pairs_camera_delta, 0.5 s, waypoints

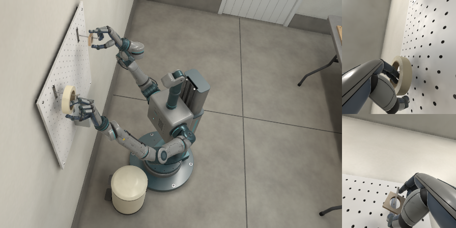R -347 -335 1367, -94 23 -26, -1 -76 -65, 32, tips 15 12 122, 15 83 123, 6 36 86, -9 31 78, -18 32 70. L -403 -16 1223, -83 4 -55, -24 87 43, 39, tips 15 -20 122, 23 -74 123, 6 -75 123, -8 -31 78, -18 -32 69. Camera 2377, 14 -55 -83

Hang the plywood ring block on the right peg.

R: position x=+59 y=+1 z=+9 rotation rx=+0.1 ry=+1.5 rz=-1.1 grip=+1 thumb thumb_x=+0 thumb_y=+0 thumb_z=+0 index index_x=+0 index_y=+0 index_z=+0 middle middle_x=+0 middle_y=+0 middle_z=+1 ring ring_x=+0 ring_y=+0 ring_z=+0 little little_x=+1 little_y=+0 little_z=+1 | L: position x=+65 y=+12 z=+15 rotation rx=+0.0 ry=-0.1 rz=+0.0 thumb thumb_x=+0 thumb_y=+0 thumb_z=+0 index index_x=+0 index_y=+0 index_z=+1 middle middle_x=+0 middle_y=+0 middle_z=+0 ring ring_x=+0 ring_y=+0 ring_z=+0 little little_x=+0 little_y=+0 little_z=+1
